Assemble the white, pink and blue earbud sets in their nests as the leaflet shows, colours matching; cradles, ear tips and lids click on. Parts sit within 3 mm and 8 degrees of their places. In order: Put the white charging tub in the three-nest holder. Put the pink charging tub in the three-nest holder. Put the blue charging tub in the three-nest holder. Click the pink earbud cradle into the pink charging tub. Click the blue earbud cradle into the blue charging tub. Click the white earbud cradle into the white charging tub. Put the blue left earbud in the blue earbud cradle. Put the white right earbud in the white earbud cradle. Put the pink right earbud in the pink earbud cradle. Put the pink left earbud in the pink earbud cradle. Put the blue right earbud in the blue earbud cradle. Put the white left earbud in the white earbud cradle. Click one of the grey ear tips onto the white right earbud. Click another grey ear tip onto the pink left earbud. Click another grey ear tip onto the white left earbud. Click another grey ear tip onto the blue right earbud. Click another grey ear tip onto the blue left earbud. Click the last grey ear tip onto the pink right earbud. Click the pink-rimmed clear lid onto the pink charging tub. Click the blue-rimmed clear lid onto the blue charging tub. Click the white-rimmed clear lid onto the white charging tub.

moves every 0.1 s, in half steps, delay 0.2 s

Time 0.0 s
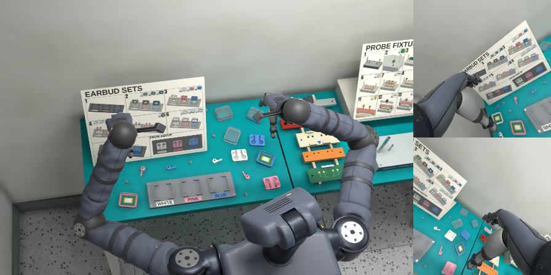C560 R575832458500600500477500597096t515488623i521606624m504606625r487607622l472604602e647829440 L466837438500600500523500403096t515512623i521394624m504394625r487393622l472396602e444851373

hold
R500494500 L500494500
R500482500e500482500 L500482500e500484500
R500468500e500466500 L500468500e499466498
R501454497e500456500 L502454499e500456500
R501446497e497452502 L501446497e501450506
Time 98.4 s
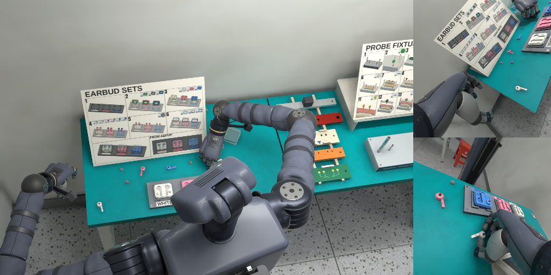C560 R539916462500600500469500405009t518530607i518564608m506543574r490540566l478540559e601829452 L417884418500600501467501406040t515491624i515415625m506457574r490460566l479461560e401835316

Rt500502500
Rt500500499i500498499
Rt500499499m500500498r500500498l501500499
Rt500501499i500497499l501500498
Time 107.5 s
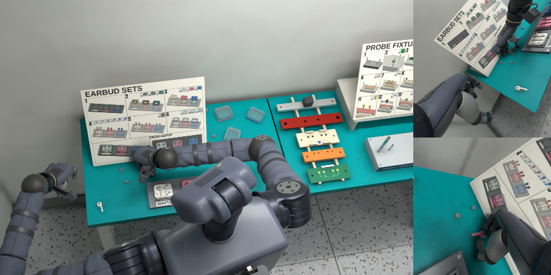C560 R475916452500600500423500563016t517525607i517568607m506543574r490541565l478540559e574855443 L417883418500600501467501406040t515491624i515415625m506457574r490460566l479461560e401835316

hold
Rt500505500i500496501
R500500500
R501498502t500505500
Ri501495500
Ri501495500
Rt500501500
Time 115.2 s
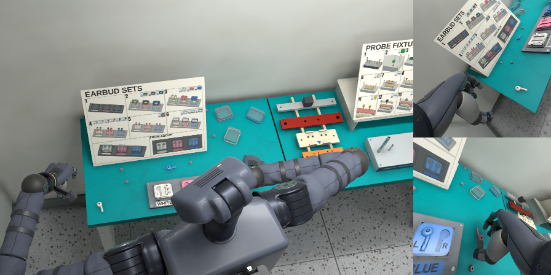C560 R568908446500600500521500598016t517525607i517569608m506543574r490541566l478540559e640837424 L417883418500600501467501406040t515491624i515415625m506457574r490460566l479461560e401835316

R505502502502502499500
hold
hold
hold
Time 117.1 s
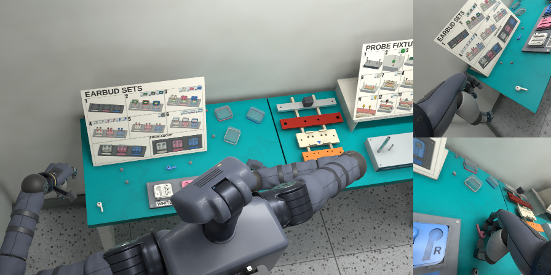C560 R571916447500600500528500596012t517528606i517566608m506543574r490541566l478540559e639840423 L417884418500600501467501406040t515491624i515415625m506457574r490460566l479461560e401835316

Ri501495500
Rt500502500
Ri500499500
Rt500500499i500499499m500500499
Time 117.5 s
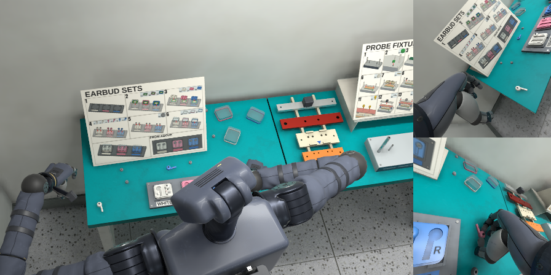C560 R571916447500600500528500596006t517531606i518560608m506543574r490541566l478540559e640840423 L417883418500600501467501406040t515491624i515415625m506457574r490460566l479461560e401835316

Rm500500498r500500498l501500499
Rt500501499i500497499m500500497l501500498
Rr500500498
Rm500500498
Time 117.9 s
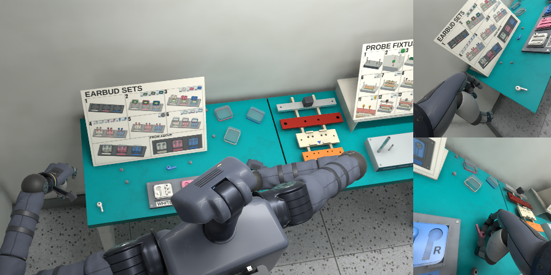C560 R571916447500600500528500596006t517530606i518560608m507543573r490541565l479540559e640840423 L417883418500600501467501406040t515491624i515415625m506457574r490460566l479461560e401835316

Rr500500499l500500499
hold
R500498500
R500492500
R497484499500498500500
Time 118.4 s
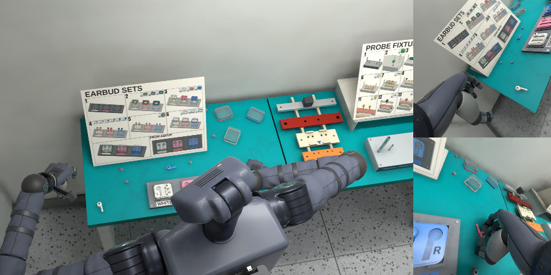C560 R571916447500600500528500596005t517531606i518560608m507543570r491540563l479540557e640840423 L417883418500600501467501406040t515491624i515415625m506457574r490460566l479461560e401835316

R492472498499490498500
R485460497499478498500
R472454495499462498500
R461454492500448496500e505470509
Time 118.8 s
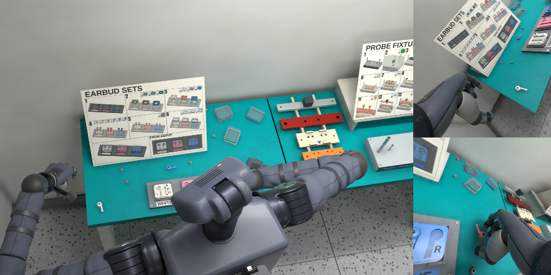C560 R570911446501600500523500597005t517531606i518560608m507543570r491540563l479540557e641837423 L417883418500600501467501406040t515491624i515415625m506457574r490460566l479461560e401835316

R456468490500440496500
R453486490500438496500
R453496490503438496500
R453500490503438496500
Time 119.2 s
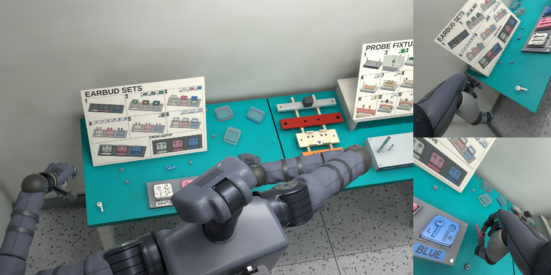C560 R562904445503600500489500599005t517531606i518560608m507543570r491540563l479540557e642833425 L417883418500600501467501406040t515491624i515415625m506457574r490460566l479461560e401835316

R456500490503438496500
R456500490503438498500
R456500488503438498500
R455500489503436498500e490488519
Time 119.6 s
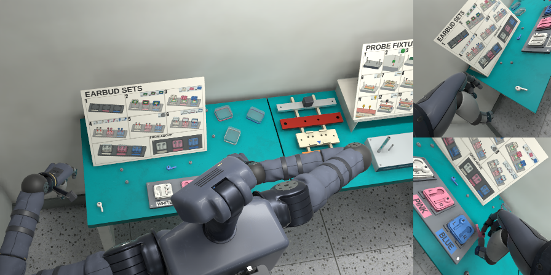C560 R551903443506600505440500580005t517531606i518560608m507543570r491540563l479540557e641832426 L417883418500600501467501406040t515491624i515415625m506457574r490460566l479461560e401835316

R456500490503436498500
R456500490503438498500
R456500490504438500500
R455500489504438500500
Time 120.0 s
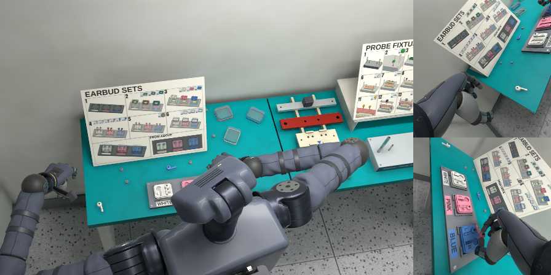C560 R541903441505599511410500543005t517531606i518560608m507543570r491540563l479540557e637830431 L417883418500600501467501406040t515491624i515415625m506457574r490460566l479461560e401835316

R457500489504438500500
R456500490505436502500e455472546
R456500490504436503500
R458500491503438501500
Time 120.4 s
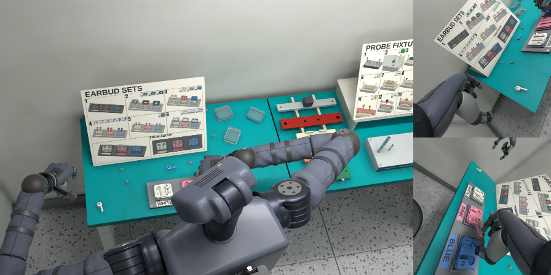C560 R532903439500599515400499503005t517531606i518560608m507543570r491540563l479540557e632828437 L417883418500600501467501406040t515491624i515415625m506457574r490460566l479461560e401835316

R458500491504438503500
R458500491504438503500
R461504492504442503500
R466508492504450503500
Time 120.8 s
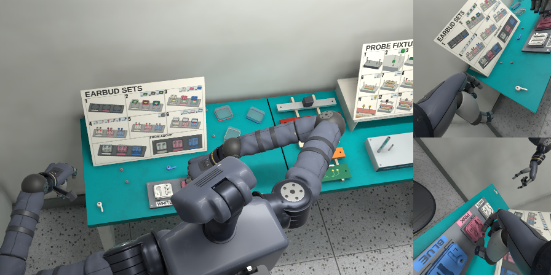C560 R522903437491598516410499456005t517531606i518560608m507543570r491540563l479540557e618820448 L417883418500600501467501406040t515491624i515415625m506457574r490460566l479461560e401835316

R475508493501462502500
R484506495499476503500
R494504497499488503500
hold
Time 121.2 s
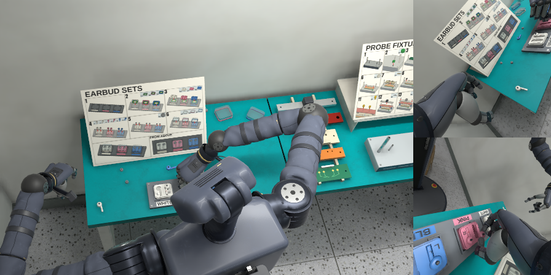C560 R514905435483598513434499425005t517531606i518560608m507543570r491540563l479540557e606822453 L417884418500600501467501406040t515491624i515415625m506457574r490460566l479461560e401835316

hold
R500500500
hold
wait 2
R500508500501500497500
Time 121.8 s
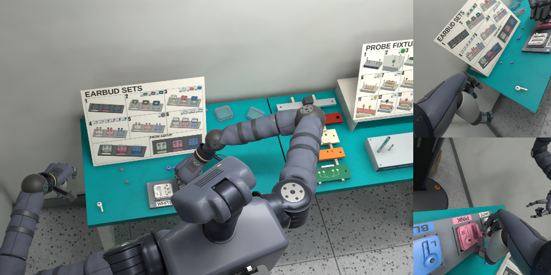C560 R513905435482598512436498423005t517531606i518560608m507543570r491540563l479540557e606823452 L417884418501600501467501406040t515491624i515415625m506457574r490460566l479461560e401835316

R500516500
R499514498499498498500
R500510500
R501506502500486500500
R500502500499476498500
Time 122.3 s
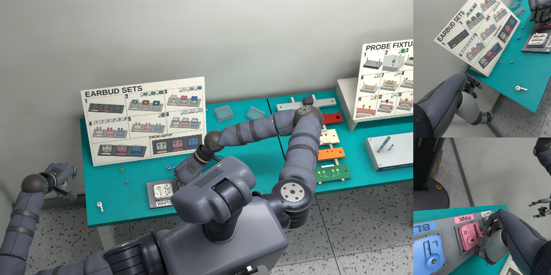C560 R513908435483598512437499423005t517531606i518560608m507543570r491540563l479540557e604824453 L417884418501600501467501406040t515491624i515415625m506457574r490460566l479461560e401835316

R497502499500486491500
R497504499501502481500
R497504499498508476500
R497502499491508475500e460486511
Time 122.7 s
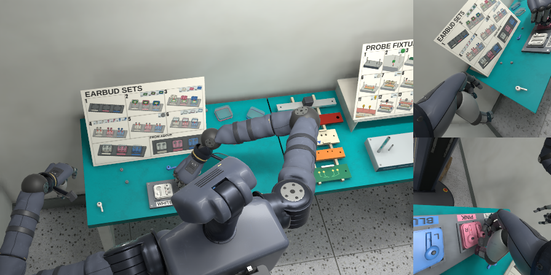C560 R513909435485598510445500416005t517531606i518560608m507543570r491540563l479540557e601825453 L417883418500600501467501406040t515491624i515415625m506457574r490460566l479461560e401835316

R498504501484506484500
R499504503482502492500
hold
hold
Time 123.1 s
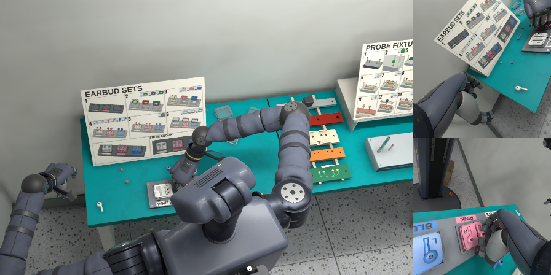C560 R513909435501600504441504419005t517531606i518559608m507543570r491540563l479540557e594824455 L417883418500600501467501406040t515491624i515415625m506457574r490460566l479461560e401835316

R500502500500500500500
hold
hold
hold
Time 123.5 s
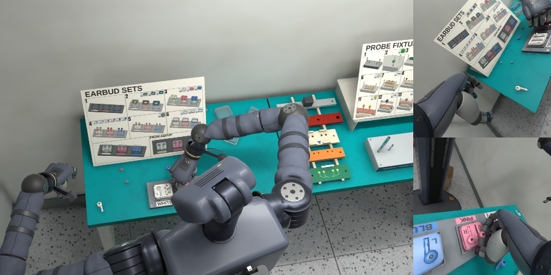C560 R514910435503600499441501419005t517531606i518559608m507543570r491540563l479540557e593825455 L417883418500600501467501406040t515491624i515415625m506457574r490460566l479461560e401835316

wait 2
R500500500i500499500
R500498500t500499500i500501500
R500494500t500498501i500502500
R500484500t500496501i500503500
